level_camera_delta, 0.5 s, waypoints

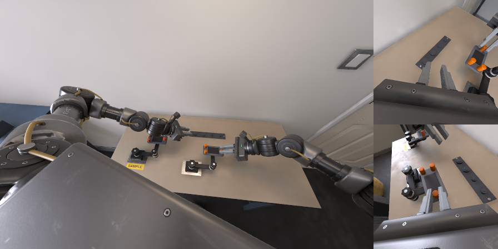R 190 602 306, -77 60 22, 28 0 96, 15. L 10 591 415, 73 62 30, 37 0 -93, 25. Head 25 52. Camera 702, 0 78 62, 100 0 0

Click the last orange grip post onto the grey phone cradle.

R500510500499500498493 L500501501
